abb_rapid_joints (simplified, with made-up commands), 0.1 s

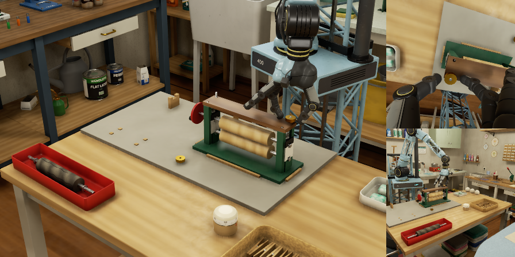R joints -39 18 11 115 -8 49 118, 437 407 195, 2 -4 -100, 46 -89 5, 42, tips 0 -33 176, 30 121 160, 0 32 178, -30 123 159. Torso joints 491. Base. Camera 1444 1498 936, -47 -75 -47, -84 54 -2
MoveAbsJ [-39.1,18.0,11.0,115.1,-7.8,48.6,117.6], v10, fine, tool0;
g_MoveTo 41.8;
Set_thumb [0.0,-33.2,175.6];
Set_index [30.3,121.4,160.0];
Set_middle [0.0,31.8,178.4];
Set_ring [-30.3,122.6,158.8];
Set_torso [491.3];
Set_base [0.0,0.0,0.0];

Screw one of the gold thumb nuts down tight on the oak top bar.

MoveAbsJ [-39.1,17.9,11.0,115.0,-7.7,48.8,117.6], v10, fine, tool0;
g_MoveTo 40.1;
Set_thumb [0.0,-32.8,175.5];
Set_index [30.3,124.4,157.0];
Set_middle [0.0,30.2,178.0];
Set_ring [-30.3,124.2,156.7];
Set_base [0.1,0.0,0.0];
